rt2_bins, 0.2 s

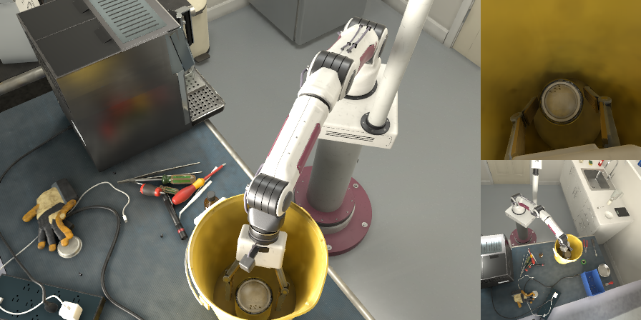R 211 800 84, 1 47 -88, 100 -2 0, 102. Camera 174 1140 1112, 11 -57 -82, -98 -19 0

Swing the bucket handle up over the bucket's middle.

0 127 124 159 131 128 128 74
